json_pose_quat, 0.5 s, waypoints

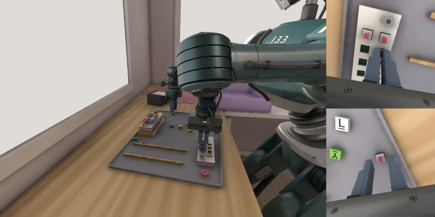R 432 -356 42, 0 0 -100, -41 -91 0, 24. L 302 45 43, 1 0 -100, 99 -12 1, 5. Base. Camera 376 629 390, 11 -94 -33, -99 -12 0
{"right": {"position": [0.432, -0.356, 0.042], "rotation": [0.001, 0.978, -0.209, 0.000], "gripper": 0.024}, "left": {"position": [0.302, 0.045, 0.043], "rotation": [0.001, 0.748, 0.663, 0.004], "gripper": 0.005}, "base": [0.000, 0.000, 0.000]}

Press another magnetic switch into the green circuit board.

{"right": {"position": [0.433, -0.357, 0.025], "rotation": [0.001, 0.978, -0.210, -0.001], "gripper": 0.000}, "left": {"position": [0.303, 0.045, 0.043], "rotation": [-0.003, 0.748, 0.663, 0.001], "gripper": 0.020}}
